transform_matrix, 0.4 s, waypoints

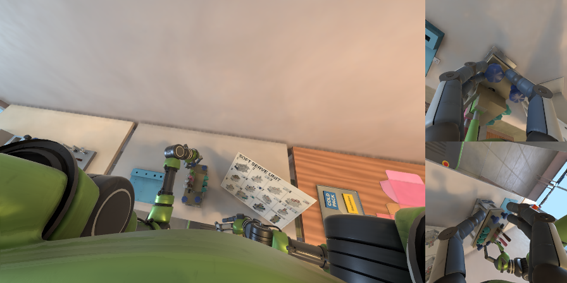R 112 -30 194, -5 74 -67, -52 56 65, 37, tips 0 -28 146, 12 26 147, -12 26 146. L 408 183 135, 0 0 -100, 56 -83 0, 31, tips 0 24 145, 12 -23 147, -12 -25 147. Base. Camera 98 11 975, 50 8 -86, 16 -99 0
right matrix: -0.853 -0.520 -0.052 0.112 -0.384 0.556 0.737 -0.030 -0.354 0.649 -0.673 0.194; gripper: 0.037; thumb: 0.000 -0.028 0.146; index: 0.012 0.026 0.147; middle: -0.012 0.026 0.146
left matrix: 0.825 0.565 0.005 0.408 0.565 -0.825 0.000 0.183 0.004 0.002 -1.000 0.135; gripper: 0.031; thumb: 0.000 0.024 0.145; index: 0.012 -0.023 0.147; middle: -0.012 -0.025 0.147
base: 0.000 0.000 0.000

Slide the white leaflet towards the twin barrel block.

right matrix: -0.852 -0.520 -0.052 0.113 -0.384 0.556 0.738 -0.030 -0.355 0.649 -0.673 0.194; gripper: 0.036
left matrix: 0.826 0.564 0.006 0.408 0.564 -0.826 0.001 0.183 0.005 0.003 -1.000 0.136; gripper: 0.043; thumb: 0.000 0.031 0.145; index: 0.012 -0.029 0.147; middle: -0.012 -0.029 0.147
